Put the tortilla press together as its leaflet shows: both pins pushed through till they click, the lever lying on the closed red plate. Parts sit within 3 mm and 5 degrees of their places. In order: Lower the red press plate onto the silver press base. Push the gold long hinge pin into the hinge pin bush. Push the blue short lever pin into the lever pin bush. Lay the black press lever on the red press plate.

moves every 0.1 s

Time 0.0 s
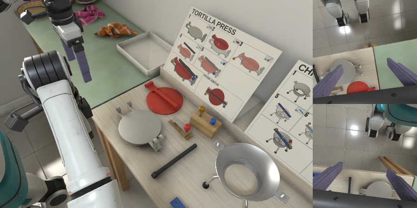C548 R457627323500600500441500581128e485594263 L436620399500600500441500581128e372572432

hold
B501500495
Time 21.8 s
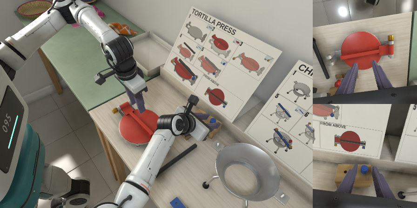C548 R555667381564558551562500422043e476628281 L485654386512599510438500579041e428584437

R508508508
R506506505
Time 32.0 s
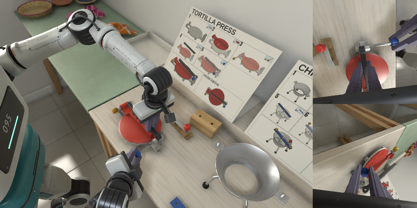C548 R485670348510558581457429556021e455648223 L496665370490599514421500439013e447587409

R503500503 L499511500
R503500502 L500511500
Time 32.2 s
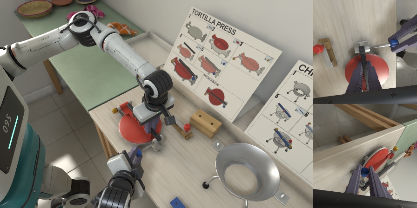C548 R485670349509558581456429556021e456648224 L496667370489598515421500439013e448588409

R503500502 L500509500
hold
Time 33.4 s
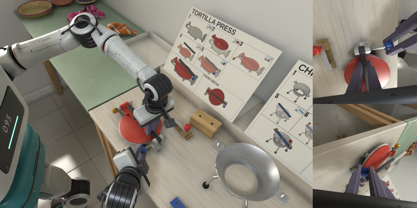C548 R489670352509558581456429556021e458648228 L496669370489598514421500439013e448589409

R507500506 L500508500
R507500505 L500511500
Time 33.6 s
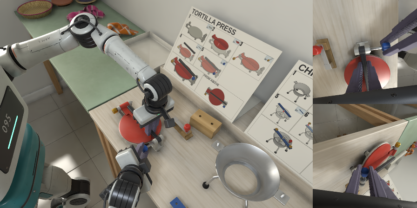C548 R490670353510558581456430556021e459648230 L496670370490598515421501439013e448590409

R507500505 L500513500
R509500506 L500514500
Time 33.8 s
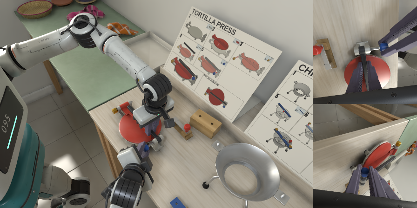C548 R491670354509558581456430556021e460648231 L496670370490598515421501439013e448590409

R510500508500500500500
R512500509
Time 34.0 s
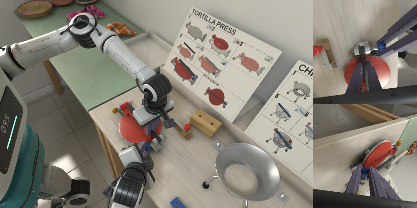C548 R493670355509559581456430556021e461648232 L496670370490598515421501439013e448590409

R513500510
R512500509
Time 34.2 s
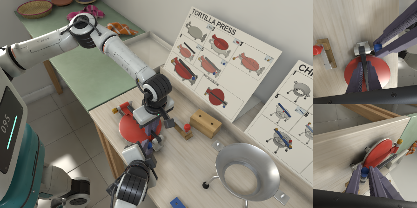C548 R495670356509559580456430556021e462648234 L496670370490598515421501439013e448590409

R511500508
R509500506
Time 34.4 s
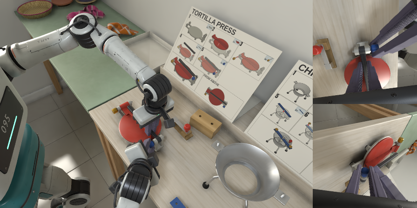C548 R496670357509559580456430556021e462648235 L496670370490598515421501439013e448590409

R507500505
hold
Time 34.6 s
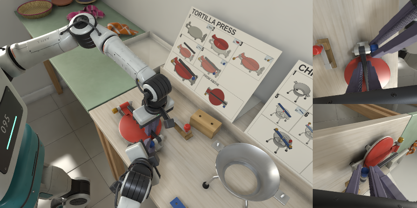C548 R496670357509559580456430556021e463648236 L496670370490598515421501439013e448590409

hold
R505500503
R503500502
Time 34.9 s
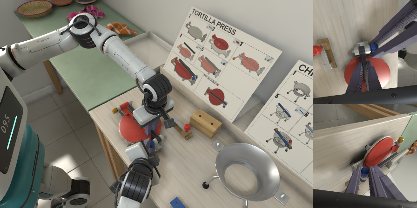C548 R496670357509559580456430556021e463648236 L496670370490598515421501439013e448590409

R501500500500500500500
R500500499
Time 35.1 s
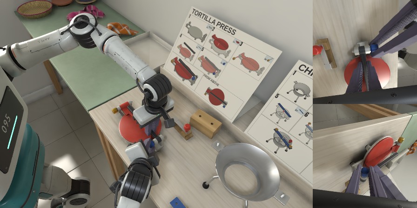C548 R496670357509559580456430556021e463648235 L496670370490598515421501439013e448590409

hold
hold
L500507500
